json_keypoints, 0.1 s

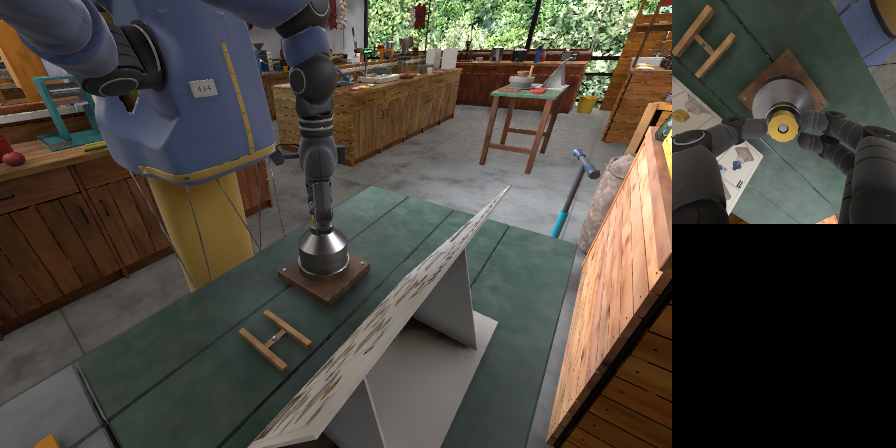R 627 -146 139, -1 0 -100, -69 73 0, 37, tips 0 -31 158, 15 28 159, -15 28 160. Base. Camera 977 -547 452, -53 67 -52, 80 60 -3
{"arm": {"points": [628.2, -145.3, 259.3, 646.7, -166.2, 139.3, 607.9, -125.1, 139.4], "thumb": [0.0, -31.1, 158.4], "index": [15.2, 27.6, 159.4], "middle": [-15.2, 28.1, 159.7]}, "base": [0.0, 0.0, 0.000]}

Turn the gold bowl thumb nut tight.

{"arm": {"points": [627.7, -144.7, 260.1, 653.2, -156.3, 140.0, 600.9, -134.2, 140.2], "thumb": [0.0, -30.0, 159.0], "index": [15.2, 28.2, 159.4], "middle": [-15.2, 27.9, 159.6]}}
